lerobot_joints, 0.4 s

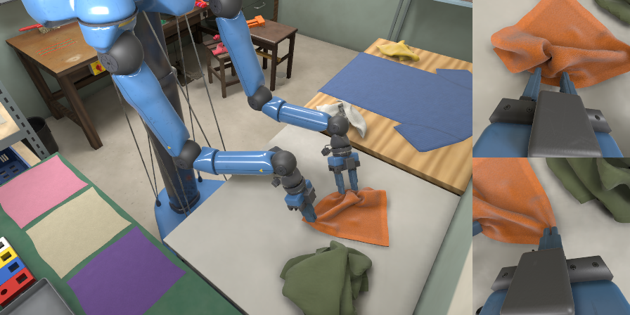R joints -21 15 90 -9 -75 16, 614 -49 190, 51 4 -86, 7 -100 0, 4. L joints 1 18 81 24 -67 -40, 660 142 176, 52 -37 -77, -58 -81 0, 40. Torso joints 660. Base. Camera 780 -615 1047, -44 53 -72, 79 61 -3
{"right_j1.pos": -20.6, "right_j2.pos": 15.5, "right_j3.pos": 89.8, "right_j4.pos": -8.6, "right_j5.pos": -75.5, "right_j6.pos": 16.4, "right_grip.pos": 4, "left_j1.pos": 1.1, "left_j2.pos": 17.6, "left_j3.pos": 80.9, "left_j4.pos": 24.4, "left_j5.pos": -67.1, "left_j6.pos": -40.0, "left_grip.pos": 42, "t1.pos": 660.1, "forward.pos": 0.0, "left.pos": 0.0, "turn_left.pos": 0.0}

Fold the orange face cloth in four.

{"right_j1.pos": -20.6, "right_j2.pos": 15.5, "right_j3.pos": 89.7, "right_j4.pos": -8.7, "right_j5.pos": -75.5, "right_j6.pos": 16.5, "right_grip.pos": 0, "left_j1.pos": 1.2, "left_j2.pos": 17.9, "left_j3.pos": 79.3, "left_j4.pos": 25.8, "left_j5.pos": -65.7, "left_j6.pos": -42.2, "left_grip.pos": 42, "t1.pos": 660.1, "forward.pos": 0.0, "left.pos": 0.0, "turn_left.pos": 0.0}
